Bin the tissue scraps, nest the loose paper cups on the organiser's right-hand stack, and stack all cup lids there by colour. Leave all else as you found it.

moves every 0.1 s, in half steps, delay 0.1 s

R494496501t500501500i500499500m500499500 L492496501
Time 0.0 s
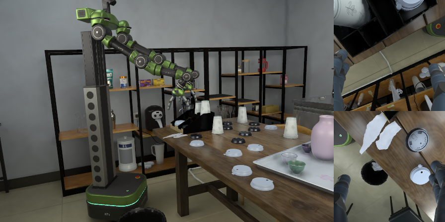C510 R520569695500600500598500478126t500425646i512574647m488574647e457483710 L545569803500600500402500522126t500575645i512426647m488426647e485476817

R508490501499506494500t500509500i500491500m500491500 L495504513498498496500
R530478499498516486500t500512500i500488500m500488500 L499518530499494492500
R551466497496528479500t500511499i500489499m500489499 L500538556498488484500m500501500
R562454499497534475500t500510499i500490499m500490499 L504554579496484477500
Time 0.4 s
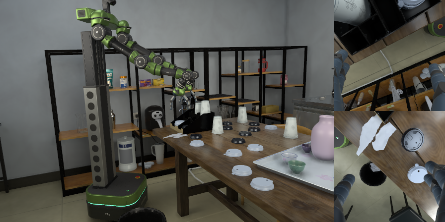C510 R523567695504600499596496473111t500435646i512563647m488563647e457483710 L546571806502600500402502520126t500575645i512426647m488426647e484479819

R564448499497540475500t500511500i500489500m500489500 L498562598495480471500
R560444502498542478500t500512500i500488500m500488500 L490562610495478467500
R554440504502544482500t500512500i500488500m500488500 L476554616496478463500
R546436505505544487500t500512500i500488500m500488500 L459542618498476462500
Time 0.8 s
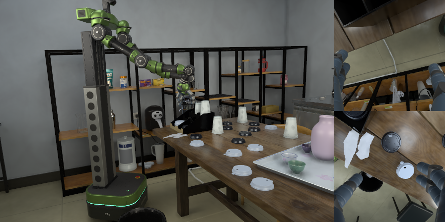C510 R536558695518598494584482449080t500450645i512548647m488548647e458481710 L546583825521598498403521506126t500575645i512426647m488427647e468499831

R542432506507546489500t500512500i500488500m500488500 L443526617500476462500
R535430508509546491500t500512500i500488500m500488500 L430512611502474464500
R531430509511546493500t500504500i500498500m500498500 L425498599504476466500
R529428511511546495500t500509498i500493499m500493499 L427488585503480470500
